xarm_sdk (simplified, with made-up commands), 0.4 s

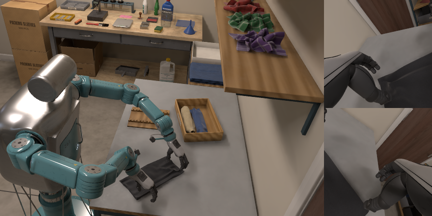R 532 -116 856, 5 2 -100, 88 -48 3, 66, tips 15 6 125, 21 88 126, 4 87 126. L 647 87 857, 1 -6 -100, -86 51 -4, 67, tips 15 -6 124, 21 -88 125, 4 -87 125. Base. Camera 642 -938 1960, -7 80 -59, 99 13 6
right.set_servo_cartesian([532.0, -116.1, 855.9, 178.0, -2.5, 61.3])
right.set_gripper_position(588)
right.move_thumb(14.9, 6.1, 124.7)
right.move_index(21.2, 87.6, 125.9)
right.move_middle(3.8, 87.4, 125.7)
left.set_servo_cartesian([646.9, 86.5, 856.9, -177.8, -2.9, -121.0])
left.set_gripper_position(592)
left.move_thumb(15.1, -5.7, 124.1)
left.move_index(21.1, -87.8, 125.3)
left.move_middle(3.8, -87.4, 125.5)
base.move(0.0, 0.0, 0.0)

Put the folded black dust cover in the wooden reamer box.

right.set_servo_cartesian([551.2, -107.5, 863.3, 178.1, -5.5, 76.5])
right.set_gripper_position(587)
right.move_thumb(15.0, 6.0, 124.7)
right.move_index(21.1, 87.8, 125.9)
right.move_middle(3.9, 86.7, 125.6)
left.set_servo_cartesian([608.4, 96.0, 863.3, -177.9, -5.6, -108.0])
left.set_gripper_position(591)
left.move_thumb(15.2, -6.5, 124.1)
left.move_index(21.0, -87.2, 125.2)
left.move_middle(3.8, -87.3, 125.5)
base.move(0.0, 0.2, 0.0)
